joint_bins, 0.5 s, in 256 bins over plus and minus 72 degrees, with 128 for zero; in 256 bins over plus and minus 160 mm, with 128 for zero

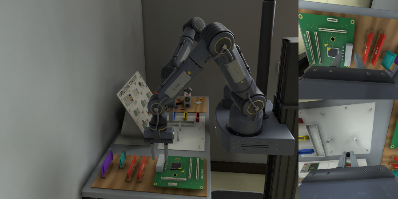R joints -28 50 18 96 -35 56 66, 393 70 111, -1 -1 -100, 0 100 -1, 12. L joints 21 27 -2 106 -26 43 -95, 411 371 75, -1 0 -100, 100 -1 -1, 38. Torso joints 499. Base. Camera 257 1326 679, 18 -92 -35, -98 -17 -5

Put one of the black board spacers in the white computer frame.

118 152 129 94 128 138 128 0 128 128 128 128 128 128 128 88 128 128 128 128
